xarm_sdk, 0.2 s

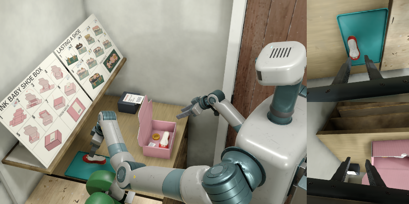R 659 -348 986, 71 15 -68, -20 98 0, 50. L 833 142 978, 37 18 -91, -44 90 0, 43. Base. Camera -138 740 2159, 53 -57 -63, -75 -66 -4
right.set_servo_cartesian([658.6, -347.8, 986.3, 179.7, 46.8, -168.8])
right.set_gripper_position(334)
left.set_servo_cartesian([833.0, 141.8, 978.3, -180.0, 23.9, -154.2])
left.set_gripper_position(288)
base.move(0.0, 0.0, 0.0)

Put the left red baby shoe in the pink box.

right.set_servo_cartesian([658.7, -347.7, 986.2, 179.7, 46.8, -168.8])
left.set_servo_cartesian([843.5, 139.5, 951.6, -180.0, 23.9, -155.2])
left.set_gripper_position(427)
base.move(0.1, -0.1, 0.0)
